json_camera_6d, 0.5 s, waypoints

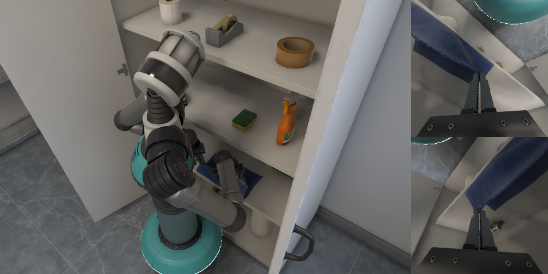R 168 195 1305, 43 49 76, -3 -83 56, 3. L -18 115 1402, 23 50 84, -97 21 14, 3. Camera 1170, -4 -72 -70
{"right": {"position": [0.168, 0.195, 1.305], "rotation": [-0.904, 0.262, 0.337, -0.033, -0.830, 0.557], "gripper": 0.003}, "left": {"position": [-0.018, 0.115, 1.402], "rotation": [0.109, 0.839, -0.533, -0.968, 0.212, 0.136], "gripper": 0.003}}

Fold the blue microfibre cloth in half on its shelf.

{"right": {"position": [0.189, 0.194, 1.351], "rotation": [-0.896, 0.151, 0.418, 0.040, -0.909, 0.415], "gripper": 0.005}, "left": {"position": [-0.001, 0.113, 1.450], "rotation": [0.407, 0.761, -0.504, -0.870, 0.492, 0.041], "gripper": 0.001}}
